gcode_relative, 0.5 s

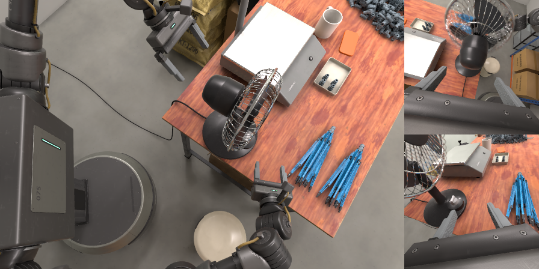R 758 -65 119, 29 82 -50, 95 -33 0, 70. L 552 216 352, 48 -42 -77, -66 -75 0, 110. Camera 504 -182 952, 7 30 -95, 99 -16 2

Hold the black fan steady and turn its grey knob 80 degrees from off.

M2
